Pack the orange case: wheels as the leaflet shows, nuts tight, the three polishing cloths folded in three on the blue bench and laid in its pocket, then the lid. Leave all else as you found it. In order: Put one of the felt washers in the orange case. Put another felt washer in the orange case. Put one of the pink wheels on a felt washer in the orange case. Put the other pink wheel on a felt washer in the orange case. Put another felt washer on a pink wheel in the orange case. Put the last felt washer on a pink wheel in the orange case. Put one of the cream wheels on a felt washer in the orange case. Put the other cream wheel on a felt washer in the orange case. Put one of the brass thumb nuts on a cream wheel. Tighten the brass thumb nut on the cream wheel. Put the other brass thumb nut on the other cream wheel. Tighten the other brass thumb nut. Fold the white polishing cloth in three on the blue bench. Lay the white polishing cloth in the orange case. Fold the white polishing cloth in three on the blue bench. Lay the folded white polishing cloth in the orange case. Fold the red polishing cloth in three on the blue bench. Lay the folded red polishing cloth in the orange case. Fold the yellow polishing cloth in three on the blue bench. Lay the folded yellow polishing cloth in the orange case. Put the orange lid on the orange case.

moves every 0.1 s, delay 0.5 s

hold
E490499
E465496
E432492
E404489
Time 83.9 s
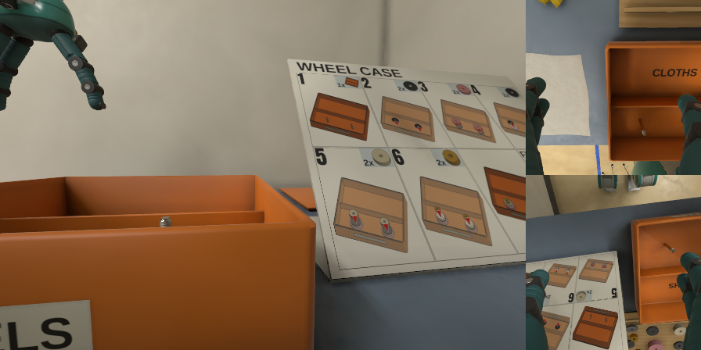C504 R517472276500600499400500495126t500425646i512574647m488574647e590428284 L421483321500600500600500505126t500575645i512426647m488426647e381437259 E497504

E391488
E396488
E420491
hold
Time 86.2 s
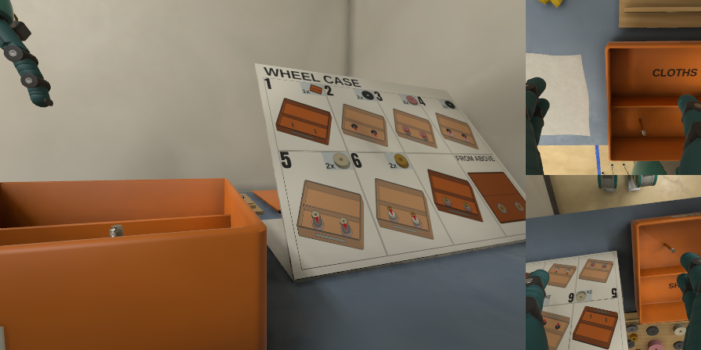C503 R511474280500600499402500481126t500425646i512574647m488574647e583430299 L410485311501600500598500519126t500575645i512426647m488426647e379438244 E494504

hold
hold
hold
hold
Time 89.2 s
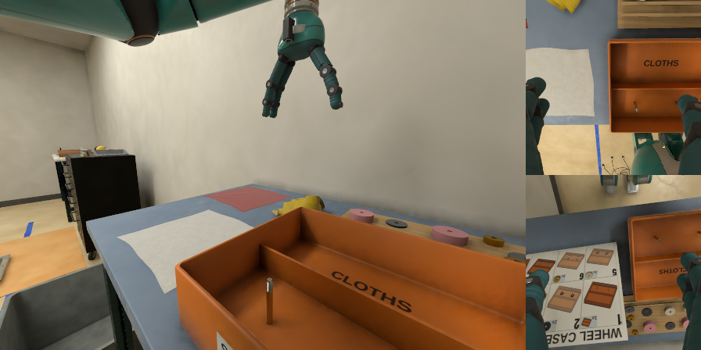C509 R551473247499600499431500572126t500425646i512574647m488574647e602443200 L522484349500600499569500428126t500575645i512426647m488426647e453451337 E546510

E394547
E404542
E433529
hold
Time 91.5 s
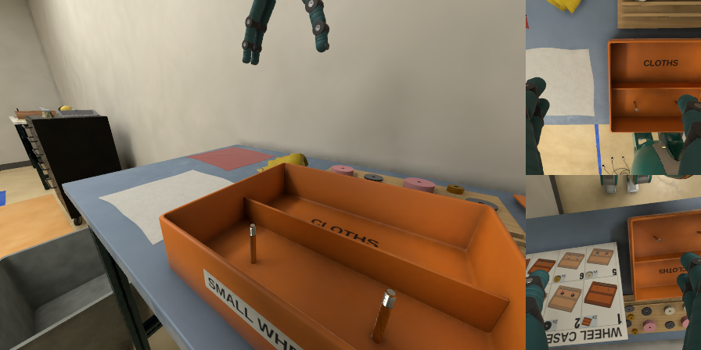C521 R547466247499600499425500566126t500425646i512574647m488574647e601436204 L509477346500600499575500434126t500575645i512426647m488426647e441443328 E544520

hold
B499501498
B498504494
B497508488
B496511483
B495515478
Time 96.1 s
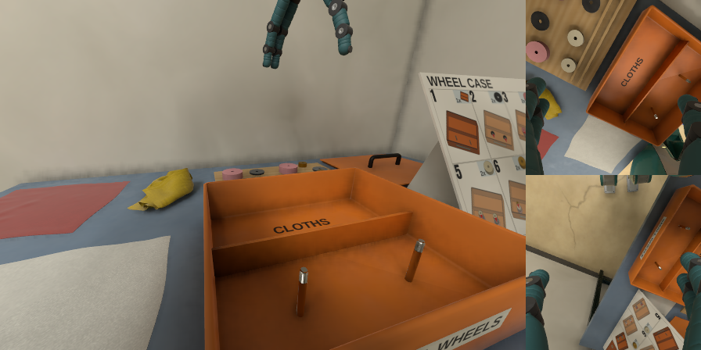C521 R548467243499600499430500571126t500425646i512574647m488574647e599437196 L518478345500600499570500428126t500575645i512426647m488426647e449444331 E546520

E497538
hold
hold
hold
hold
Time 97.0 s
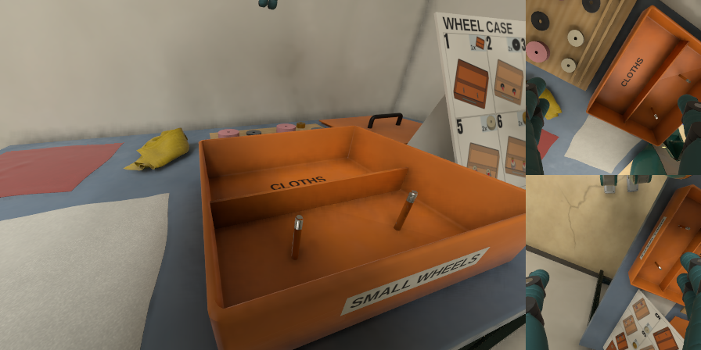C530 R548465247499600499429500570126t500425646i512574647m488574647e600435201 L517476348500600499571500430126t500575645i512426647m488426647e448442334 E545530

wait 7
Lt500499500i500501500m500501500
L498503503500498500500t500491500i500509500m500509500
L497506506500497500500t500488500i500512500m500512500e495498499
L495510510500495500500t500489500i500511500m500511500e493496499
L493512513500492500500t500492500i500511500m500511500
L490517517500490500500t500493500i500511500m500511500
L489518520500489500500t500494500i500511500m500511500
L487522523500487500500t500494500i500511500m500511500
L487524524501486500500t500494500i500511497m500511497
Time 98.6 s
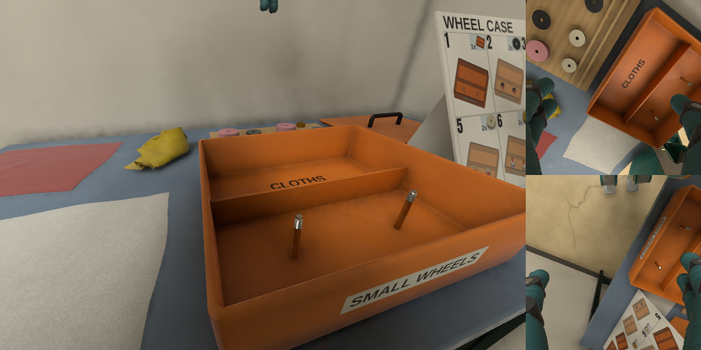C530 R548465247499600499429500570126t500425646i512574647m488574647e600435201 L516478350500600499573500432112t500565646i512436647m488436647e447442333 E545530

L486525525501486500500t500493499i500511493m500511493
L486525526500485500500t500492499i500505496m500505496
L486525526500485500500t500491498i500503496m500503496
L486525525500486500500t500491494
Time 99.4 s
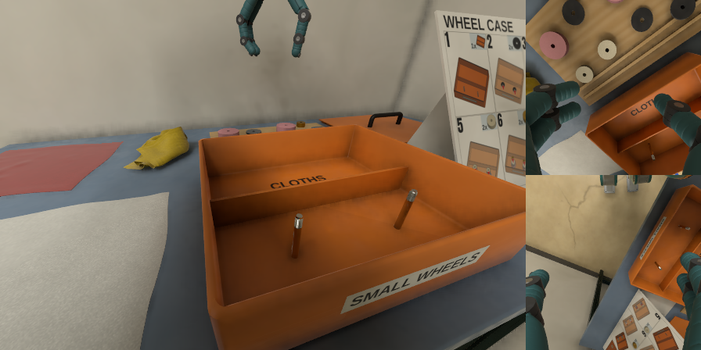C530 R548465247499600499429500570126t500425646i512574647m488574647e600435201 L504498370500600499594500467070t500547645i512460642m488460642e439449335 E545530

L489528522500485500500t500487495i500507499m500507499
L490529520501485500500t500504497i500496500m500496500
L493529518501487500500
L495528515500488500500
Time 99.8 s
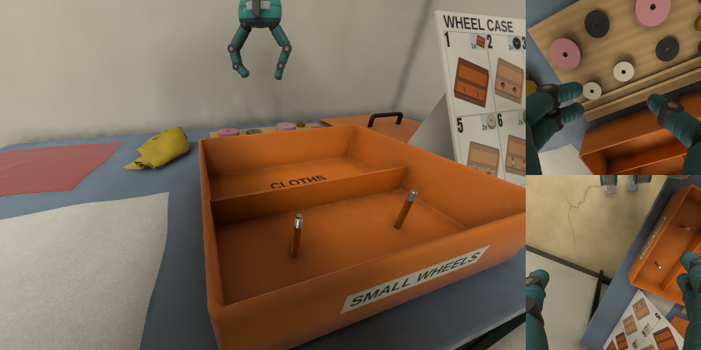C530 R548465247499600499429500570126t500425646i512574647m488574647e600435201 L498509381500600500599500489054t500537644i512466640m488466640e439454336 E545530

L496524512500490500500
L496519510500492500500
L497514507500494500500
L499510505501496500500
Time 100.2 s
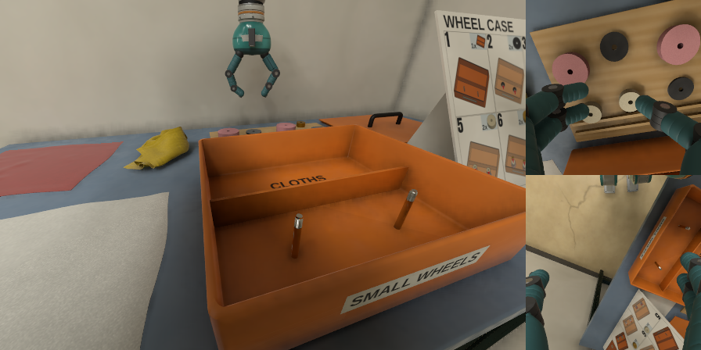C530 R548465247499600499429500570126t500425646i512574647m488574647e600435201 L494520389500600500600500508049t500533639i512467640m488467640e440458337 E545530

L500505502
hold
hold
hold
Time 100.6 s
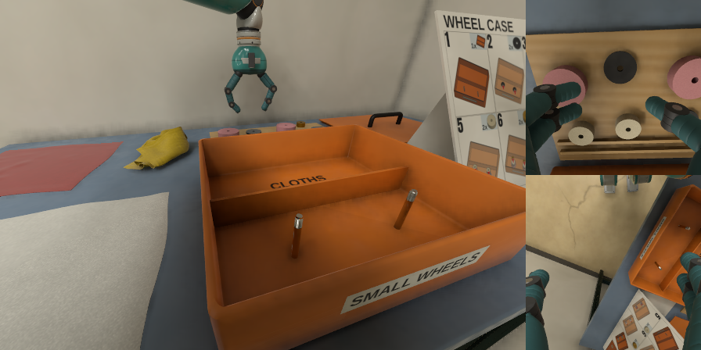C530 R548465247499600499429500570126t500425646i512574647m488574647e600435201 L492530395500600499597500523061t500540639i512462640m488462640e445465337 E545530

hold
L500501500500501500500
L501502501500503500500
L502503501500505500500
L502504501500507500500
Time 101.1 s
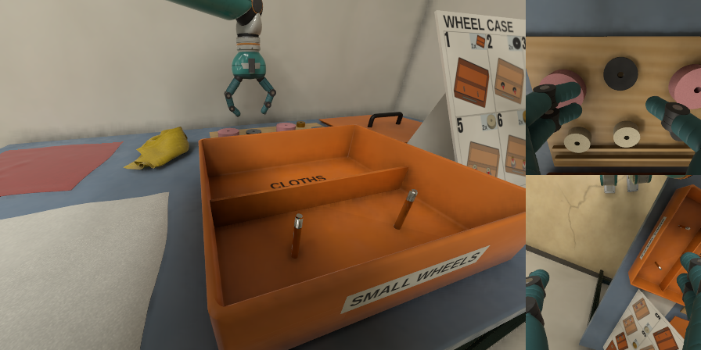C530 R548465247499600499429500570126t500425646i512574647m488574647e600435201 L492531396500600500597500525061t500540639i512462640m488462640e445466337 E545530

L501505501500509500500
L502506501500510500500
L502507501500510500500
L502507502500511500500
L502506502500511500500
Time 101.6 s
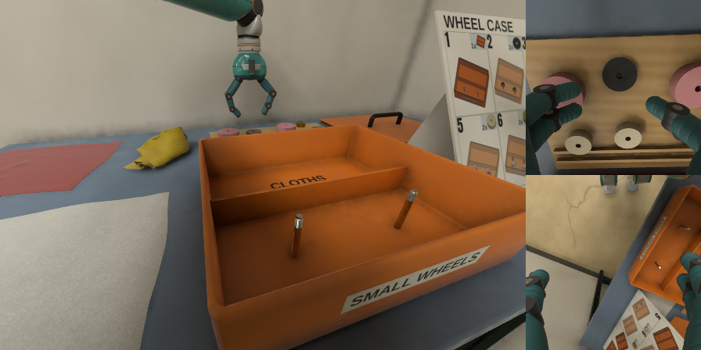C530 R549465247499600499429500570126t500425646i512574647m488574647e600435201 L492532396500600500598500519061t500540639i512462640m488462640e446466337 E545530

L502506501500510500500
L502506501500510500500
L503507501500510500500
L502510501500507500500
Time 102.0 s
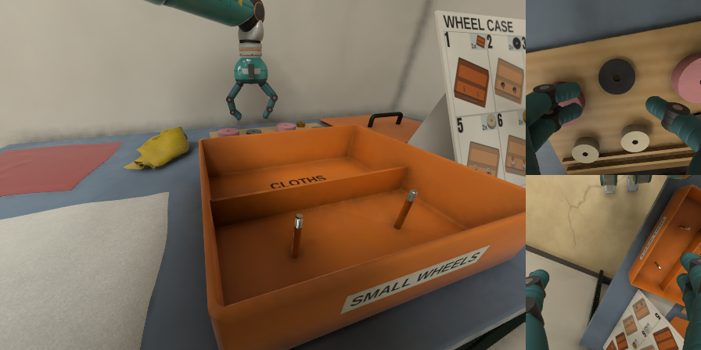C530 R549465247499600499429500570126t500425646i512574647m488574647e600435201 L493535396500600500600500504061t500540639i512462640m488462640e448468337 E545530

L500513501500504501500
L500513500
L500511500500501500500
L500506500
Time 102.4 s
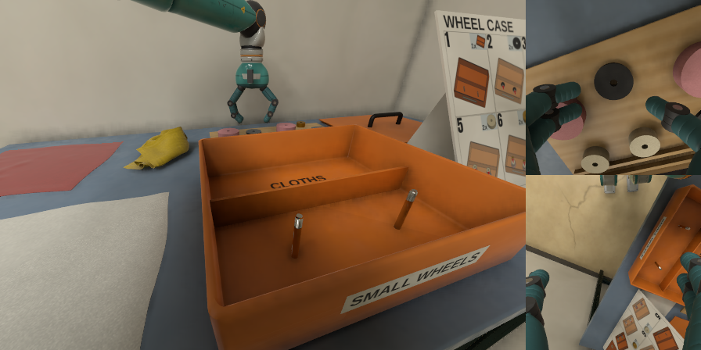C530 R548465247499600499429500570126t500425646i512574647m488574647e600435201 L494537397500600500599500490061t500540639i512462640m488462640e450469337 E545530

hold
hold
hold
L500502500
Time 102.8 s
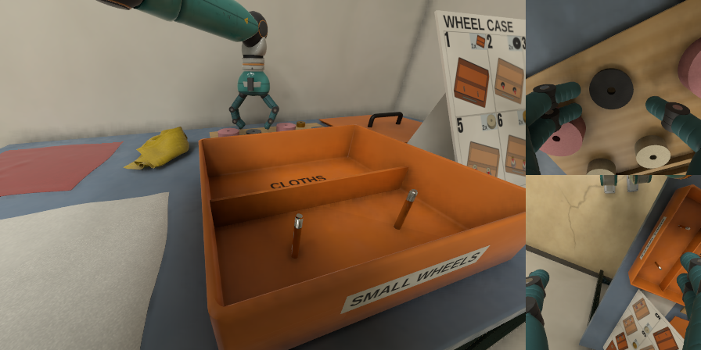C530 R549465247499600499429500570126t500425646i512574647m488574647e600435201 L494543397499600500598501482061t500540639i512462640m488462640e452473337 E545530

L500503500
L500504500
L500504500
L500504500
L500500500
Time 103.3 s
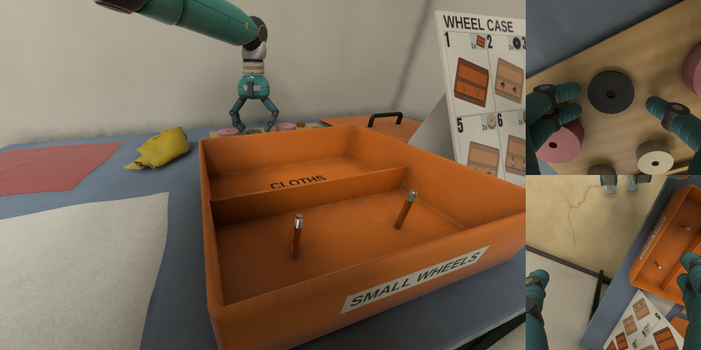C530 R548465247499600499429500570126t500425646i512574647m488574647e600435201 L494544397499600500598501482061t500540639i512462640m488462640e452473337 E545530

hold
hold
Lt500500501
hold
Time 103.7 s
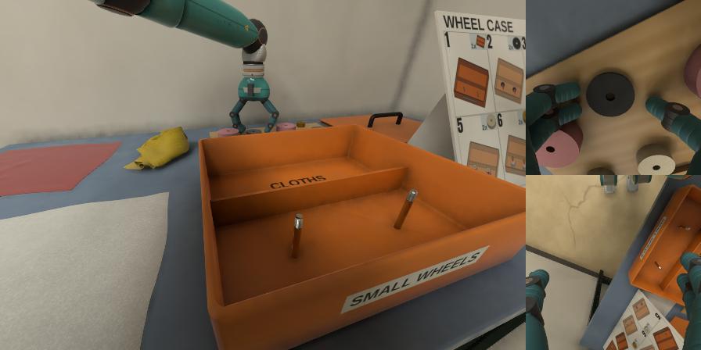C530 R548465247499600499429500570126t500425646i512574647m488574647e600435201 L494545397500600500598500482061t500540638i512462640m488462640e452474337 E545530

hold
Lt500497497i500505493m500504493
Lt500495493
Li500504493m500504493
Li500504495m500504495
Lt500499497i500504497m500505497
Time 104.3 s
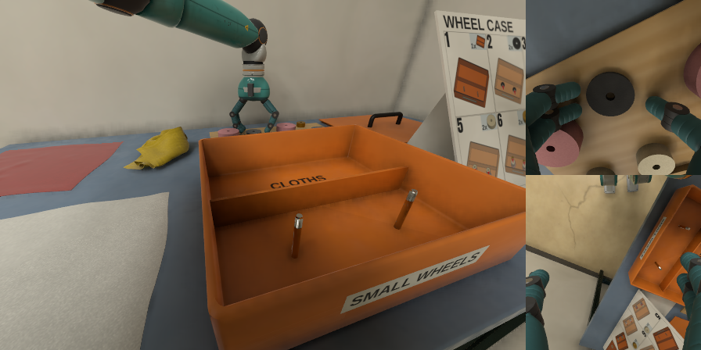C530 R548465247499600499429500570126t500425646i512574647m488574647e600435201 L494545397500600500598500482061t500540639i512462640m488462640e452474337 E545530

Lt500499498i500504499m500505499
Lt500498498i500505500m500505500
Lt500497499i500505500m500505500
Lt500496499i500505500m500505500
Lt500496500i500505500m500505500
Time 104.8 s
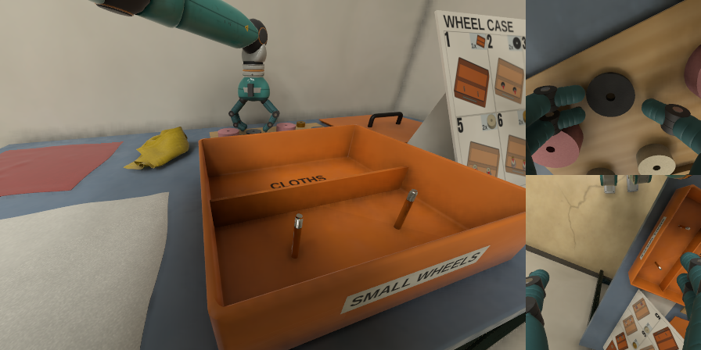C530 R548465247499600499429500570126t500425646i512574647m488574647e600435201 L494545397499600500598501482049t500535632i512468631m488468631e452474337 E545530

Lt500496500i500505500m500505500
Lt500494500i500505500m500505500
Li500505500m500505500
Lt500495500i500505500m500505500
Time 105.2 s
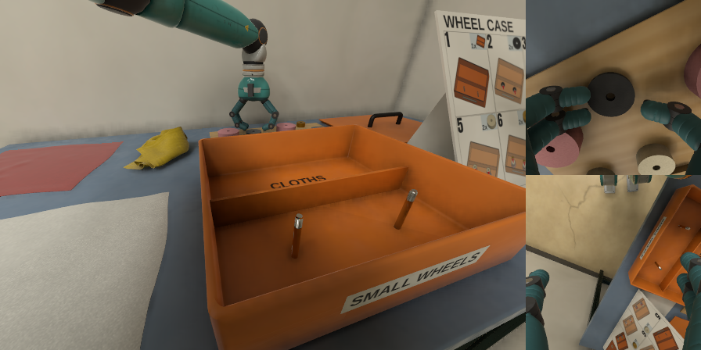C530 R548465247499600499429500570126t500425646i512574647m488574647e600435201 L494545397499600500598501482043t500533630i512473631m488473631e453474337 E545530

Lt500496500i500505500m500505500
Lt500496500i500505500m500505500
Lt500496500i500505500m500505500
Lt500495500i500505500m500505500
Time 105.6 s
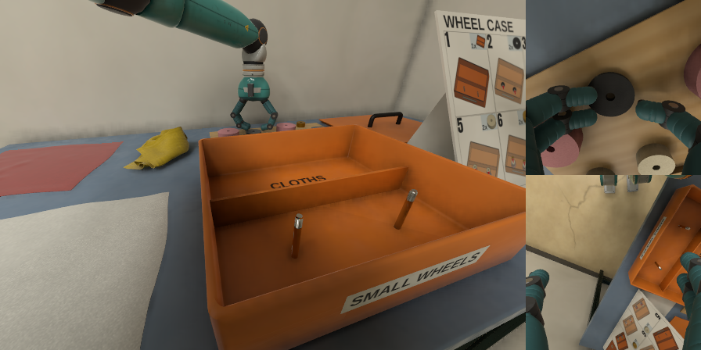C530 R548465247499600499429500570126t500425646i512574647m488574647e600435201 L494545397499600500598501482032t500528630i512478631m488479631e453474337 E545530

Lt500495500i500505500m500505500
Lt500495500i500505500m500505500
Lt500495500i500505500m500505500
Lt500495500i500505500m500505500
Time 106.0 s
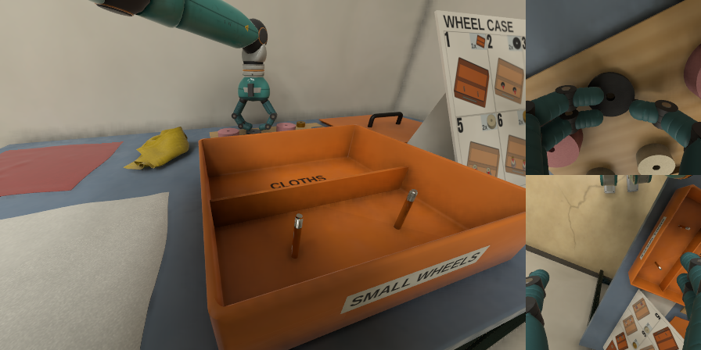C530 R548465247499600499429500570126t500425646i512574647m488574647e600435201 L494545397499600500598501482020t500522630i512485631m488485631e453474337 E545530

Lt500495500i500505500m500505500
Lt500495500
Lt500495500
L500501500t500495499
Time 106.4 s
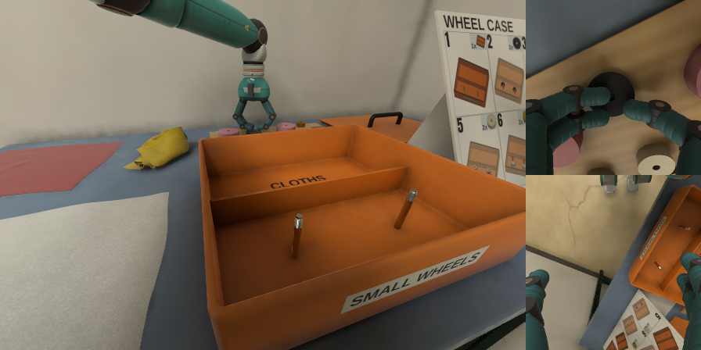C530 R548465247499600499429500570126t500425646i512574647m488574647e600435201 L494545397499600500598501482009t500516630i512490631m488490631e453474337 E545530

L500502500t500499499
L500502500t500498498i500502499m500502499
Lt500498498i500503498m500503498
L500501500
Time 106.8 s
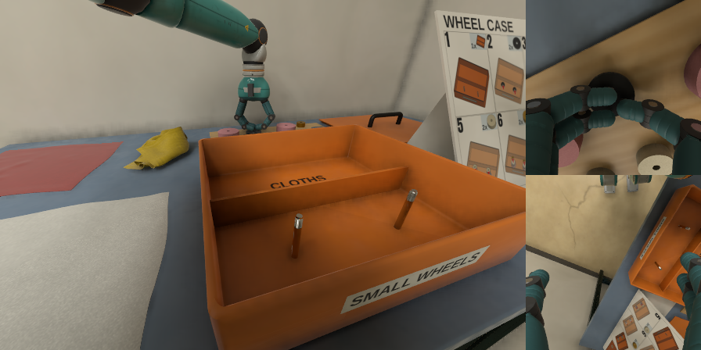C530 R548465247499600499429500570126t500425646i512574647m488574647e600435201 L494545397499600500598501482000t500511630i512495631m488495631e453474337 E545530

L500502500m500501499
Lt500499500i500501500
L500501500i500501500
Li500501500
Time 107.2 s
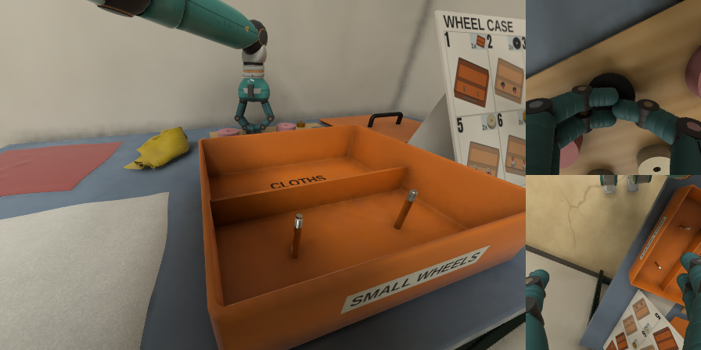C530 R548465247499600499429500570126t500425646i512574647m488574647e600435201 L494546397499600500598501482000t500508629i512496631m488496631e453474337 E545530

Li500500499
hold
hold
L499490500i500501500
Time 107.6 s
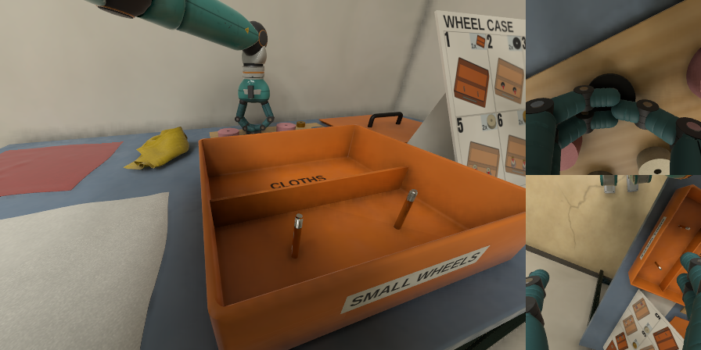C530 R548465247499600499429500570126t500425646i512574647m488574647e600435201 L494546397499600500598501482000t500507629i512497630m488497630e453474337 E545530

L499479500i500501500
L500474500
L501477500
L500487500
L500496500
hold
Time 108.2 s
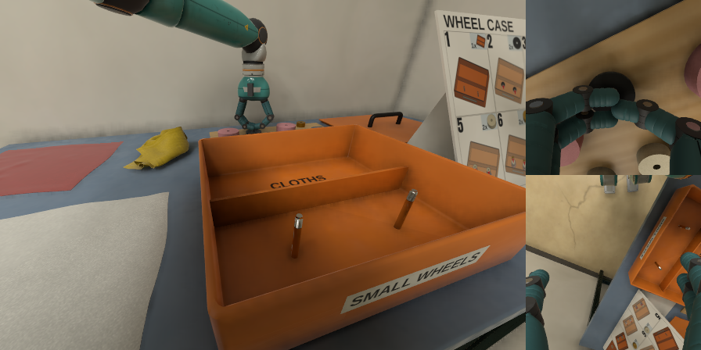C530 R548465247499600499429500570126t500425646i512574647m488574647e600435201 L494542397499600500598501482000t500507629i512497630m488497630e451472337 E545530

hold
Lt500500499m500500501
Lt500507506i500493506m500493506
Lt500526517i500471518m500475518
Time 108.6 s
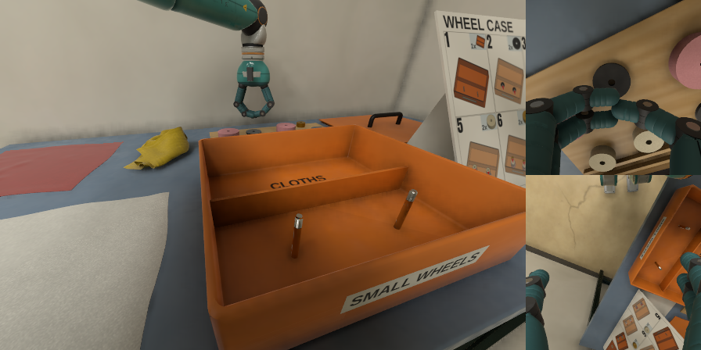C530 R548465247499600499429500570126t500425646i512574647m488574647e600435201 L494536397499600500598501482000t500507629i512497630m488497630e451469337 E545530

Lt500549520i500453520m500456520
Lt500556511i500444512m500440511
Lt500544501i500457501m500458503
Lt500524496i500475496m500474496
Lt500511497i500486496m500486496
hold
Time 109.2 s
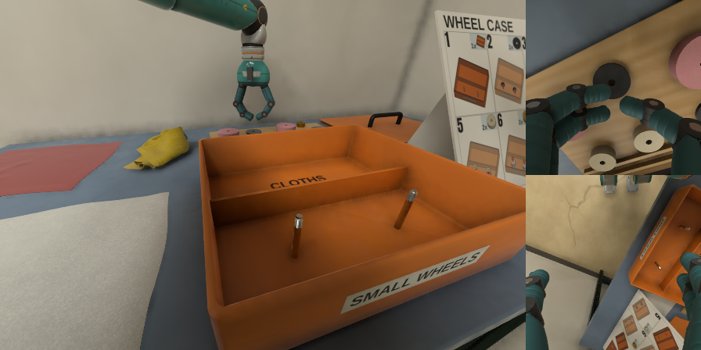C530 R548465247499600499429500570126t500425646i512574647m488574647e600435201 L494536397499600500598501482038t500530645i512473647m488476647e451469337 E545530

Lt500497499i500501499m500500498
Lt500488499i500511499m500510499
Lt500488500
Lt500488499i500511499m500511499
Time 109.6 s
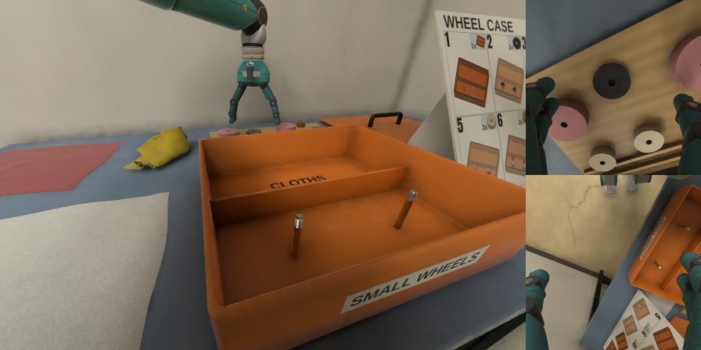C530 R548465247499600499429500570126t500425646i512574647m488574647e600435201 L494536397499600500598501482123t500573647i512432648m488434649e451469337 E545530

Lt500492500i500512500m500511500
Lt500494500i500513500m500512500
Lt500495500i500513500m500512500
Lt500495500i500512500m500512500
